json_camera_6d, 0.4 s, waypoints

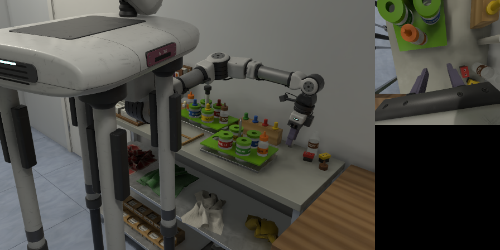R 387 52 1325, -17 85 49, 54 -34 77, 46. Base. Camera 709, 2 -91 -42
{"arm": {"position": [0.387, 0.052, 1.325], "rotation": [-0.827, -0.398, 0.398, 0.535, -0.336, 0.775], "gripper": 0.046}, "base": [0.000, 0.000, 0.000]}

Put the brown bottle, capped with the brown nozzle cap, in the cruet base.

{"arm": {"position": [0.492, 0.098, 1.328], "rotation": [-0.464, -0.675, 0.574, 0.862, -0.196, 0.467], "gripper": 0.046}, "base": [0.000, 0.000, 0.000]}
